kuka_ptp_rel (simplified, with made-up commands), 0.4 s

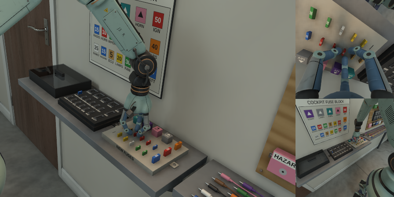R joints 38 36 100 7 39 -118, 391 -320 37, 0 0 -100, 27 96 0, 20, tips 0 -18 146, 16 9 146, -16 9 146. Torso joints 284. Base. Camera -297 -698 552, 80 40 -44, 49 -86 11

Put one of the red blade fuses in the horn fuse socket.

PTP_REL {A1 -0.02, A2 0.24, A3 0.02, A4 0.03, A5 -0.26, A6 -0.03}
GRIP(5.2)
SET_thumb({thumb_x 0.0, thumb_y 4.7, thumb_z 0.0})
SET_index({index_x -3.2, index_y -1.7, index_z 0.1})
SET_middle({middle_x 3.2, middle_y -1.7, middle_z 0.1})
